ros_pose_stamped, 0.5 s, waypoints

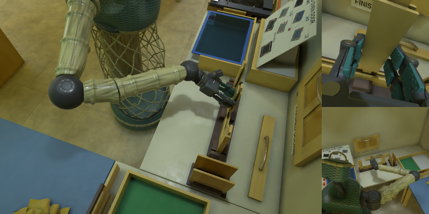R 775 -77 174, 81 37 -45, 42 -91 0, 44. Camera 952 -695 1003, -37 38 -85, 71 70 0
pose: {position: {x: 0.7749, y: -0.0773, z: 0.1735}, orientation: {x: -0.831, y: -0.182, z: -0.514, w: 0.112}}
gripper: {position: 0.0443}

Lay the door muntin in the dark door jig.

pose: {position: {x: 0.7751, y: -0.0775, z: 0.1533}, orientation: {x: -0.831, y: -0.182, z: -0.514, w: 0.112}}
gripper: {position: 0.0345}
